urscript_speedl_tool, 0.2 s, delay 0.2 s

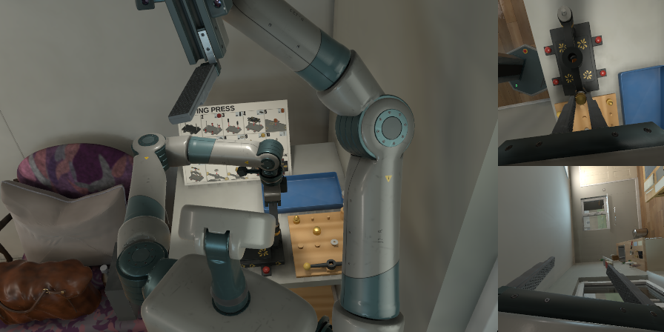R -107 216 422, -15 -9 -98, 22 97 -12, 128. L -4 1105 1007, 1 100 0, -1 0 100, 27. Base. Camera 2119, -5 66 75, 100 7 0

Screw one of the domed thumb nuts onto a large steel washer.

speedl(in_tool([0.000, 0.000, 0.000, 0.00, 0.00, 0.00]), a=5) # right
rq_move(0) # right
speedl(in_tool([0.000, 0.000, 0.000, 0.01, 0.00, 2.09]), a=5) # left
rq_move(255) # left
set_base([0.000, 0.000, 0.00])
